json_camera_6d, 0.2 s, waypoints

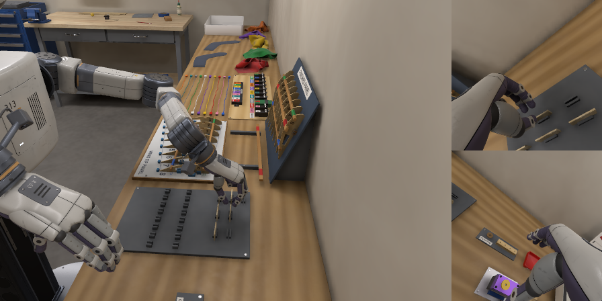R -221 146 481, -1 85 53, 100 4 -6, 96, tips 15 -12 123, 21 106 124, 4 106 125, -13 107 122, -28 104 102. L 13 136 879, 4 84 54, -100 0 8, 9, tips 15 -35 124, 24 -59 125, 6 -59 125, -10 -41 66, -21 -39 60. Base. Camera 646, 1 -84 -54
{"right": {"position": [-0.221, 0.146, 0.481], "rotation": [0.073, -0.530, 0.845, 0.997, 0.044, -0.059], "gripper": 0.096, "thumb": [0.015, -0.012, 0.123], "index": [0.021, 0.106, 0.124], "middle": [0.004, 0.106, 0.125], "ring": [-0.013, 0.107, 0.122], "little": [-0.028, 0.104, 0.102]}, "left": {"position": [0.013, 0.136, 0.879], "rotation": [-0.066, 0.537, -0.841, -0.997, -0.003, 0.076], "gripper": 0.009, "thumb": [0.015, -0.035, 0.124], "index": [0.024, -0.059, 0.125], "middle": [0.006, -0.059, 0.125], "ring": [-0.010, -0.041, 0.066], "little": [-0.021, -0.039, 0.060]}, "base": [0.000, 0.000, 0.000]}

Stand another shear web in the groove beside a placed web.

{"right": {"position": [-0.221, 0.145, 0.481], "rotation": [0.073, -0.530, 0.845, 0.997, 0.044, -0.059], "gripper": 0.096, "thumb": [0.015, -0.012, 0.123], "index": [0.021, 0.106, 0.124], "middle": [0.004, 0.106, 0.125], "ring": [-0.013, 0.107, 0.122], "little": [-0.028, 0.104, 0.102]}, "left": {"position": [0.013, 0.149, 0.886], "rotation": [-0.066, 0.535, -0.843, -0.997, 0.000, 0.078], "gripper": 0.010, "thumb": [0.015, -0.035, 0.124], "index": [0.024, -0.059, 0.125], "middle": [0.006, -0.059, 0.125], "ring": [-0.010, -0.040, 0.065], "little": [-0.022, -0.039, 0.060]}, "base": [0.000, 0.000, 0.000]}
